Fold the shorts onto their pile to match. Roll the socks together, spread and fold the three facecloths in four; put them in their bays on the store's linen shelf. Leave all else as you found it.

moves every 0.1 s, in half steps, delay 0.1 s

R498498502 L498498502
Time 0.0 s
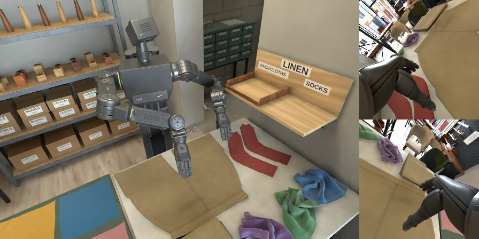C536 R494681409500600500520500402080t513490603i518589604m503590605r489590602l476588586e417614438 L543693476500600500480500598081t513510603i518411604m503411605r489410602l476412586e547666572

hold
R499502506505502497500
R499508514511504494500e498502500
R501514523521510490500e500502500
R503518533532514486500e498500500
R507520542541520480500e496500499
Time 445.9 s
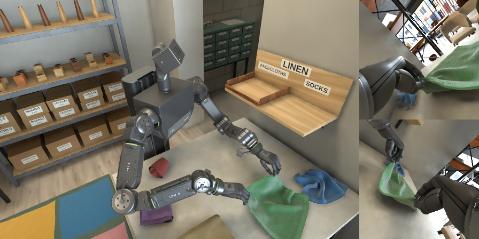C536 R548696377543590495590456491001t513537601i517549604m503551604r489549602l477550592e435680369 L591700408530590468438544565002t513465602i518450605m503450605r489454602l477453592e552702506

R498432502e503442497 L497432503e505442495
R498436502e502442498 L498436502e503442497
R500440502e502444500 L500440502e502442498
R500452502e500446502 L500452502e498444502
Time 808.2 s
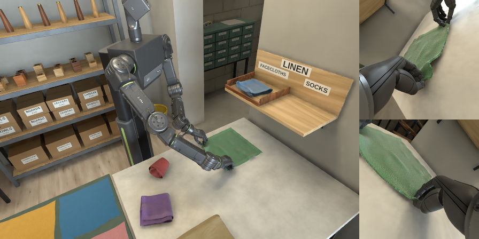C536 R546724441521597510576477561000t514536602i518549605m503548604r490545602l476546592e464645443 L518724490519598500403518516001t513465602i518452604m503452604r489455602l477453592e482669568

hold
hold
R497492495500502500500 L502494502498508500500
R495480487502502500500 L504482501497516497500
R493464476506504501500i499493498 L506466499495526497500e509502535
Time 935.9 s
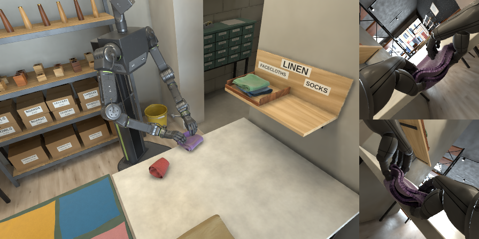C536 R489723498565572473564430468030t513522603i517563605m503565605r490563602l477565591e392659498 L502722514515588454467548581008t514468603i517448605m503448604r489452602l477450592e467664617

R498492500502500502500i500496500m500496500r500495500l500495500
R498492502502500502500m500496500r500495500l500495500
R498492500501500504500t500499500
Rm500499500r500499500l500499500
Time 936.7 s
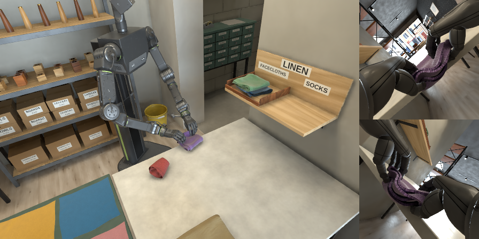C536 R489721498562574474566433467024t513522604i517558605m503559605r490557603l477558592e391658496 L502722514515588454467548581008t514468603i517448605m503448604r489452602l477450592e467664617

R498502502502500502500l500498500
R498502502502500502500t500507498i500496499m500497499r500498500l500498500
R498502502501500504500
R498502502
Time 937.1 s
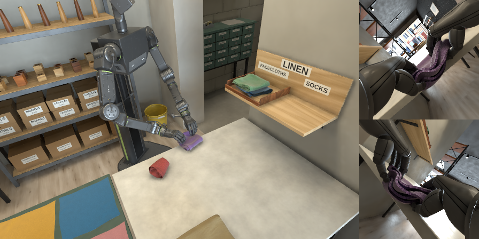C536 R489722498561575475567434466015t513529602i517556604m503556604r490554603l476556592e391658496 L502722514515588454467548581008t514468603i517448605m503448604r489452602l477450592e467664617

R498502502501500504500l500499500
Rt500505499i500496500r500499499
hold
Rt500506499m500497500r500498500l500499500
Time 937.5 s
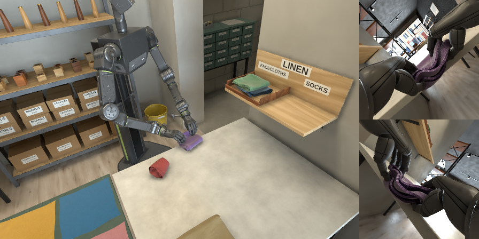C536 R489722498560576476568436466014t513529602i517555604m503556604r490553603l476555592e391658496 L502722514515588454467548581008t514468603i517448605m503448604r489452602l477450592e467664617

Ri500496499l500498500
Ri500495499r500497500
Rt501507498m501497499
Rl500499500
Rt501508498i500495499m500497499
hold
Rr500498499
Rm500496500l501499500
Ri500494498m500496499r500497500
hold
Rt500508498l500499500
Rr500498499
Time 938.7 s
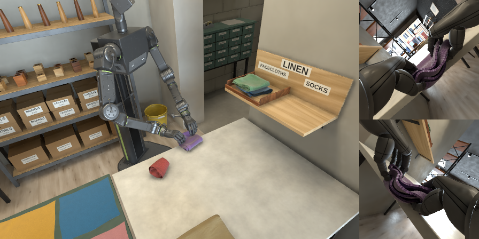C536 R489722498559577476569436466012t513529604i518554605m503554605r489551603l477550592e391658496 L502722514515588454467548581008t514468603i517448605m503448604r489452602l477450592e467664617

hold
Rt500509497
Ri499494499
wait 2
Ri500493498m501496499
R500496500r500497500 L500494500
R502488498502498500500 L502486498
R505478495m500496499 L505476495498500500500
R508468492502496500500 L508468493
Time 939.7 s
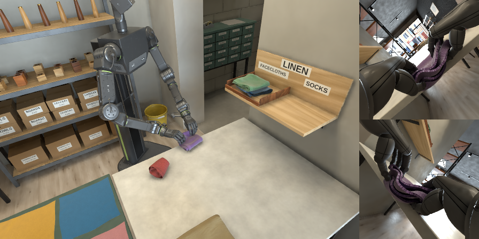C536 R489721498559577477569436466012t513529604i518554605m504553605r489549603l477550592e390657495 L503720513515588454467548581008t514468603i517448605m503448604r489452602l477450592e468663618

R510462490502496500500l500499500 L508462490496500499500
R513460488504496501500e500478471 L511460488497498497500
R513458487502496500500 L511458486
R513460487502496500500 L513458487497498497500
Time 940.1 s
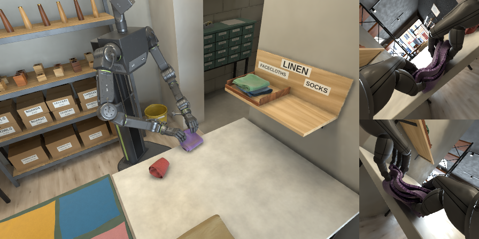C536 R491716496559578479570437466011t513529603i518554605m503553605r489549603l477550592e390655492 L504715512516587453467550580008t514468603i517448605m503448604r489452602l477450592e469663618

R514460485500496500500 L514458485497500497500
R513460487502496500500 L514458485497500497500
R511460486500496500500 L514460485497500497500
R511460486500496500500 L514458485497500497500
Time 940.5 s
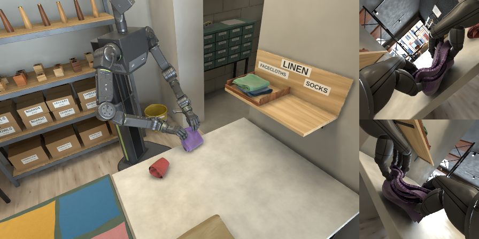C536 R493709493559578481571438467011t514529603i518554605m503553605r489549603l477549592e390651487 L507708509517586451467551579008t514468603i517448605m503448604r489452602l477450592e472661617

R511460488500496502500 L511458486497498497500
R510460490502496502500 L511458488497498497500
R510458492 L511458488497498497500
R508456492500496500500 L510456490497500497500
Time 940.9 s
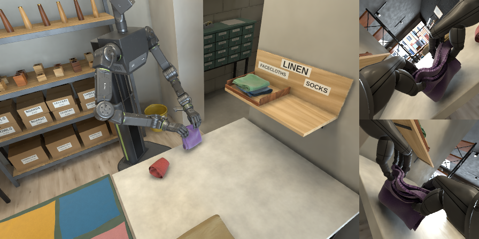C536 R495703491559579483572439468011t514529603i518554605m503553605r489549603l477549592e389648484 L509701506519585450467553578008t514468603i517448605m503448604r489452602l477450592e473660616

R508456493500496500500 L508456490497500497500
R507456495500496502500 L508456492497500495500
R505460497500496502500 L506460493497498497500
R504466499e504476480 L505466497497498497500
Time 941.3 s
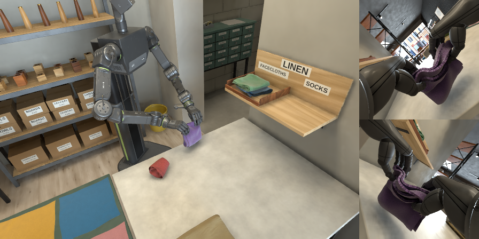C536 R496697490559579484573439470011t514529603i518554605m503553605r489549603l477549592e389645481 L510696504520584449468555577008t514468603i518448605m503448604r489452602l477450592e475659616

R502476500e503482486 L504474499
R500488500500498500500
R500494502
hold
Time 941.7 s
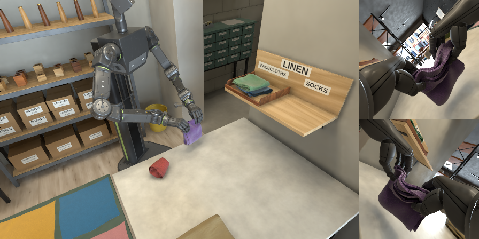C536 R497694489559579484574440471011t514529603i518554605m503553605r489549603l477549592e389642479 L511692504521583448468556577008t514468603i518448605m503448604r489452602l477450592e476659616

hold
hold
B503498500
B510493500
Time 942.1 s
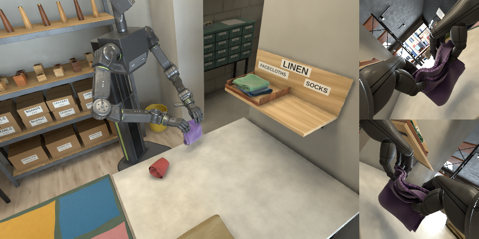C536 R497694489559579485574440471011t514529603i518554605m503553605r489549603l477549592e389642479 L511692504521583448468556577008t514468603i517448605m503448604r489452602l477450592e476659616

B520485500
B531477501
B540470501
B547465501
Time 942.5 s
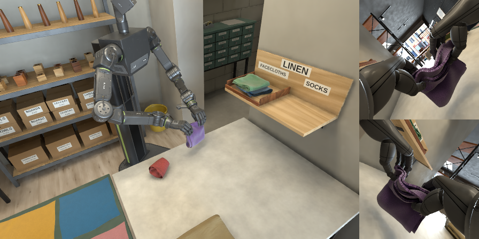C536 R502693480559579484574439471011t514529603i518554605m503553605r489549603l477549592e394642471 L516691494522583448468556576008t514468603i518448605m503448604r489452602l477450592e480659608

B551462500
B553461500
R497496503500500500500 B552462501
B549464501
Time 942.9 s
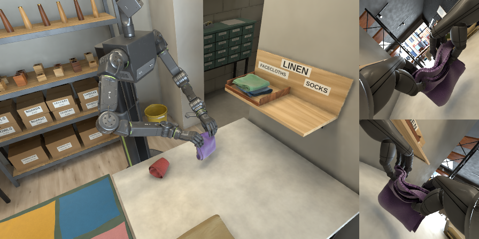C536 R516694453559580485574440471011t514529603i518554605m503553605r489549603l477549592e409642442 L531692467521583449468556577008t514468603i518448605m503448604r489452602l477450592e495659580

B544468501
L497496505 B536473500
R497496505 B526481500
B515489500
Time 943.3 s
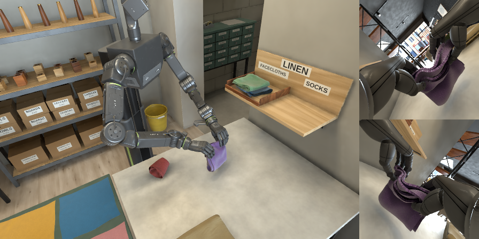C536 R526694436559580485574440471011t514529604i518554605m503553605r489549603l477549592e418642425 L540692450521583449468556577008t514468603i518448605m503448604r489452602l477450592e504659563

hold
hold
hold
hold
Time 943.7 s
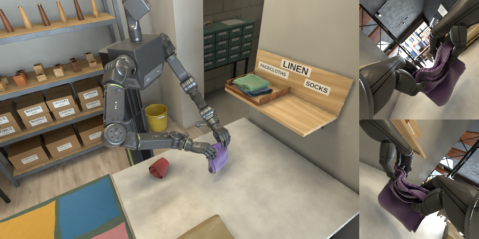C536 R526693436559579485574440471011t514529603i518554605m503553605r489549603l477549592e419642424 L540691450522583448468556576008t514468603i518448605m503448604r489452602l477450592e505659562

hold
hold
hold
hold
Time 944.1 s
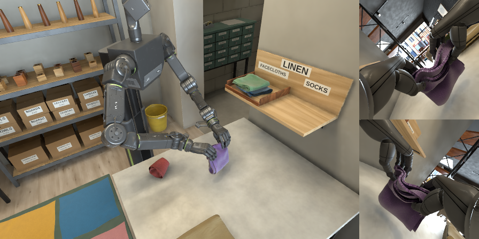C536 R527694435559580485574440471011t514529603i518554605m503553605r489549603l477549592e419642424 L541692449521583449468556576008t514468603i518448605m503448604r489452602l477450592e505659561

hold
hold
hold
R499482504500498500500 L499482504498498500500
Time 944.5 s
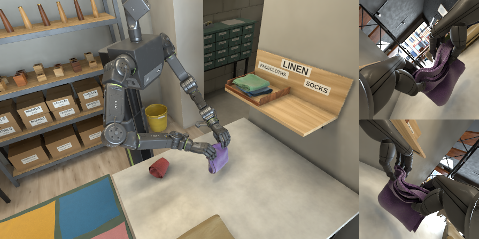C536 R526694435559580485574440471011t514529603i518554605m503553605r489549603l477549592e419642424 L541692449522583449468556576008t514468603i518448605m503448604r489452602l477450592e505659561

R498464508498496498500 L498464508497498497500
R497440512498494498500 L499442512493496496500
R497424514499492496500 L499426516491496496500
R499414514499490496500 L499416516491494496500
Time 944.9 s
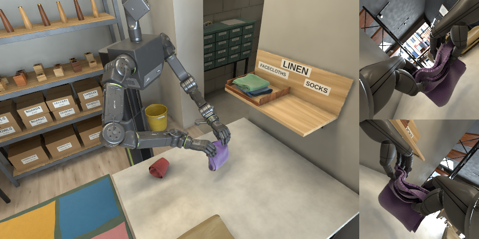C536 R526687436560579486574439473011t514529603i518554605m503553605r489549603l477549592e418639421 L541684450524581447467558574008t514468603i518448605m503448604r489452602l477450592e505660564

R500412516499490496500 L500412516491494496500
R500412516497490495500e497456475 L500412516491494496500
R500410516497492495500 L502412517491494496500
R502410517497492493500 L503412515491494496500
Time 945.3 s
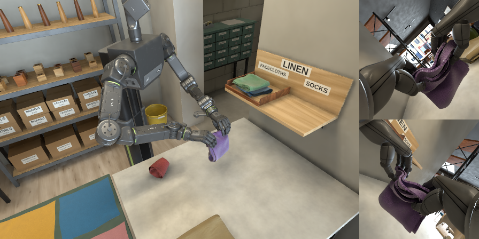C536 R526673438562577488574437478011t514530603i518554605m503553605r489549603l477549592e416632417 L541670452527578444466563570007t514468602i518448605m503448604r489452602l477450592e505660566

R502410519499494494500 L505412515493494496500
R504410517497494493500 L505410515493494496500
R506412518497494493500 L506410518493492496500
R508412518498494491500 L506410518493492496500
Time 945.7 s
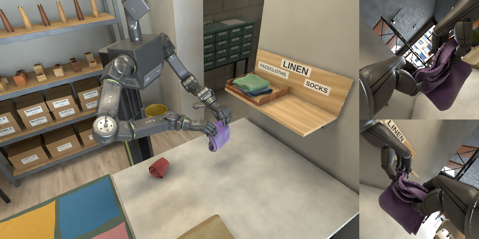C536 R527658441565575490573434481011t515530603i518554605m503553605r489549603l477549592e416626415 L542656454531575442465566567007t514468602i518448605m503448604r489452602l477450592e507659567

R508410520498494491500 L508412518493492496500e521488496
R510410521498494491500 L508412518495494497500
R510412521497494493500e516466485 L510412519495494497500
R512412521499494496500e521468488 L512414521497494497500
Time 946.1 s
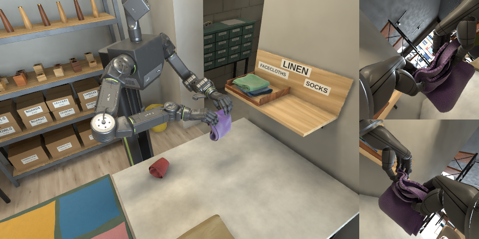C536 R529644443569572491571431484011t515530603i518554605m503553605r489549603l477549592e417622413 L544642457534573441463569563007t514468602i518448605m503448604r489452602l477450592e510657566

R514414521e525470489 L512414521e542466497
R513414523500496498500e528474492 L514414521498496498500e553456501
R516414522 L516414522e555452502
R517414524 L519414525498496500500e549454499
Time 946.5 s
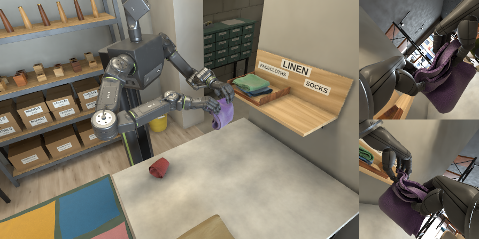C536 R531633446569572492570430485011t515530603i518554605m503553605r489549603l477549592e420619411 L546630459536572441463569561007t513468602i518448605m503448604r489452602l477450592e515653566

R519414525498498498500 L519414525498496500500
R521414525 L521414525
R523414527498496498500 L521414525498496500500
R525414528 L523416526
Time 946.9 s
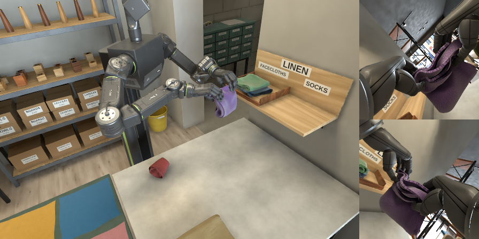C536 R535617450570571493570430486011t515530603i518554605m503553605r489549603l477549592e428614410 L550615463538571441462570560007t513468602i518448605m503448604r489452602l477450592e524644565

R525418528 L523418527498496500500
R521430525500498498500 L519430525
R516446520 L516446520
R510464512 L510466512
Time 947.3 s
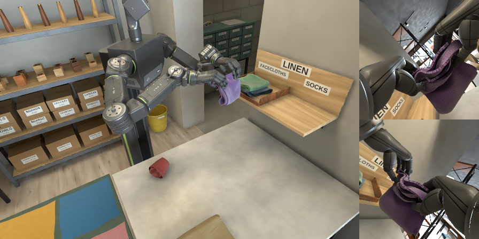C536 R538607453570571494570430487011t515530603i518554605m503553605r489549603l477549592e435611411 L553605467538571441461570559007t513468602i518448605m503448604r489452602l477450592e527639565

hold
R499492504
hold
hold
R507494514 L507494514
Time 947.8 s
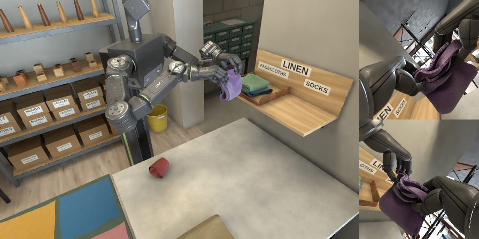C536 R539604454571571494569429487011t515530603i518554605m503553605r489549603l477549592e438610411 L554602467539571441461570559007t513468602i518448605m503448604r489452602l477450592e529636564

R519490527e537494508 L519490527500498500500
R534484542500498502500e560494515 L534484542
R546480553e577492523 L544482551502496500500
R551480558499498504500 L551482556
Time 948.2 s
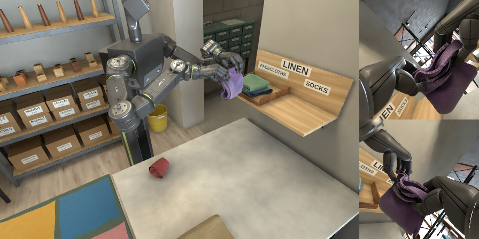C536 R542603457571571494570429487011t515530603i518554605m503553605r489549603l477549592e442610412 L556601470539571441460570559007t513468602i518448605m503448604r489452602l477450592e530636567

R553482559 L553482559504496501500
R553484559 L553484559
R553488557500500502500 L553486557
R551490556500498502500 L554490555502498502500
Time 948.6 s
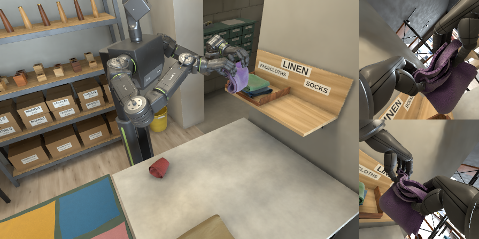C536 R551600466569572495571431487011t515530603i518554605m503553605r489549603l477549592e455609417 L565598479540572443459569559007t513468602i518448605m503448604r489452602l477450592e533633574

R554492555499498504500 L554492555502496502500
R554494555 L556494553
R554496553502500502500e562490546 L556496553504496501500
R554498553502500502500 L556498551
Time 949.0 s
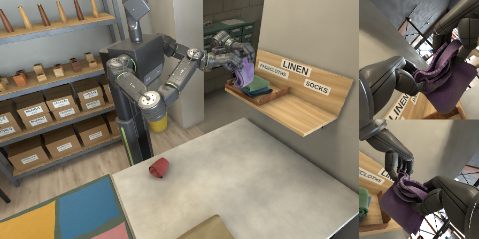C536 R560599474568573495573432488011t515530603i518554605m503553605r489549603l477549592e467608424 L574597488540573445457568559007t513468602i518448605m503448604r489452602l477450592e534631581

R554498551502500502500 L554500551504498501500
R554502551501500504500 L555502549503500503500
R555508549501500504500 L557506549505500503500
R555512549501500506500 L558510545
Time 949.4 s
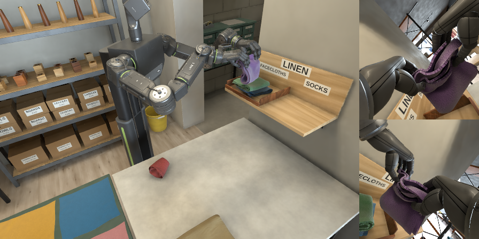C536 R570599483566575495574434487011t515530603i518554605m503553605r489549603l477549592e478607434 L584597497539575447456566561007t513468602i518448605m503448604r489452602l477450592e535627588

R555516547 L558516545505500503500
R558518545501502504500e544492559 L558520543
R556520543501502504500 L556522543505502503500
R547520537501502504500 L547520537
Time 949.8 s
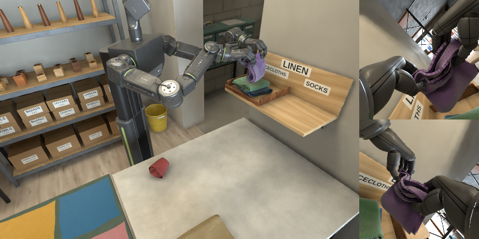C536 R580602491563577495576437487011t515530603i518554605m503553605r489549603l477549592e485606443 L594600504538577449455564563008t513468602i518448605m503448604r489452602l477450592e536625593

R535516528 L537516529
R519510516 L519510516502500500500
L507504506
R498500500500500500500
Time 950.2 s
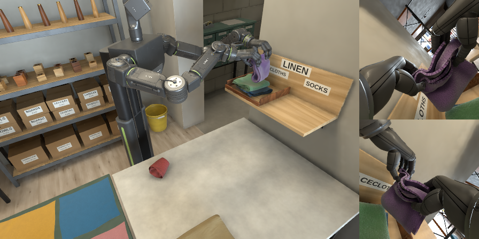C536 R585605496562578495577438486011t515529603i518554605m503553605r489548603l477549592e488606448 L600603509536578449455562564008t513468603i518448605m503448604r489452602l477450592e536625594

hold
hold
hold
hold
hold
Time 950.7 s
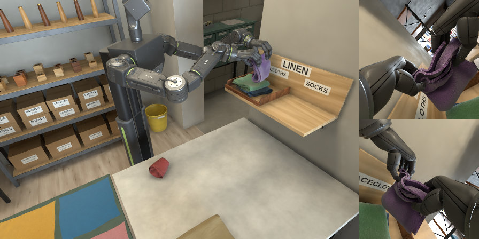C536 R586605496562578495577438486011t515529604i518554605m503553605r489548603l477549592e489606449 L601603509536578450455562564008t513468603i518448605m503448604r489452602l477450592e536624594

R495498497 L493498496
hold
R495498497
hold
L497498497
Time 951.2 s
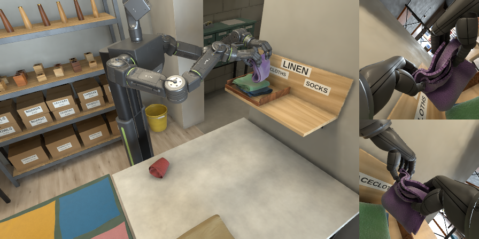C536 R586605496562578495577438486011t515529604i518554605m503553605r489548603l477549592e488606448 L600603508536578450455562564008t513468603i518448605m503448604r489452602l477450592e536625594

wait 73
R500502492502500502500 L499502494
R503508486 L503508486
R506514481501500504500 L508514481
R507518479501500504500 L509518477
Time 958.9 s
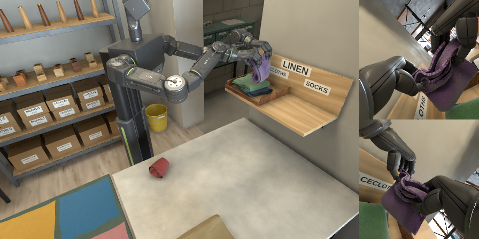C536 R586606494561579495578439485011t515529604i518554605m503553605r489548603l477549592e488606448 L601604507536578450455562564008t513468603i518448605m503448604r489452602l477450592e536625593

R506520481501500504500 L511520480
R505520485501500504500t499509497 L508520483498500500500
R502518490501498504500 L505520489
R501516496501498504500 L499520494
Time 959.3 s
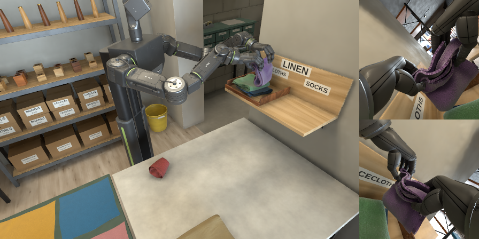C536 R588609492559581496580441485011t515529604i518554605m503553605r489548603l477549592e488607448 L603607504536578449455562564008t513468603i518448605m503448604r489452602l477450592e536626590

R496514499 L496516499
R495514505502500502500 L493514505
R489514512 L491514512
R486512519 L487514520
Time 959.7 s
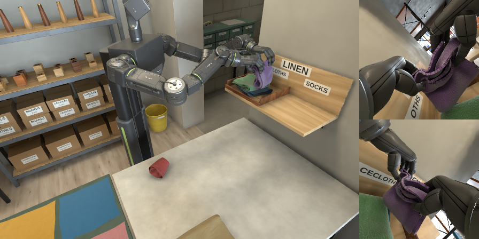C536 R588612492557582497581443485011t515529604i518553605m503553605r489548603l477549592e488608448 L603610504536578449455563564008t513468603i518448605m503448604r489452602l477450592e535628591

R484512525 L484514525
R484512527 L482512527
R484512527 L482512525
R482512525 L485512523
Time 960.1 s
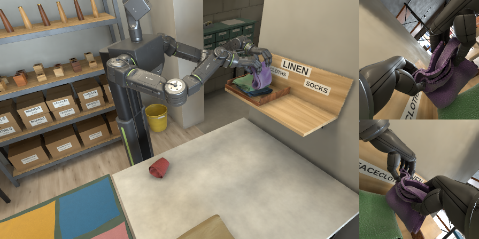C536 R586614495557582497581443485011t515529604i518553605m503552605r489548603l477549592e488610449 L602613508536578449455563564008t513468603i518448605m503448604r489452602l477450592e533629595

R483512523e503504507 L485514521
R483514521 L485516521502500500500
R485514521 L486516519
R485516521 L486516519502500502500
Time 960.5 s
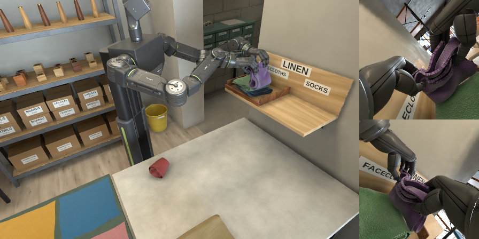C536 R584616499557582497581443485011t515529604i518553605m503552605r489548603l477549592e488611450 L600615511536578449455563564008t513468603i518448605m503448604r489452602l477450592e531631599

R485514521 L486516519
R486514519 L486518519502500502500
R486514519 L486518517
R486516517 L486518517502500500500
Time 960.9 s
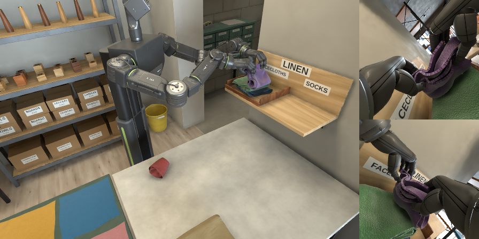C536 R582619503557582497581443485011t515529604i518553605m503552605r489548603l477549592e488613451 L598618515536579450454562564008t513468603i518448605m503448604r489452602l477450592e529632603

R486516517500500498500 L486518517502500500500
R486516517 L488518518
R486516519 L488518518502500500500
R486516517 L488518516
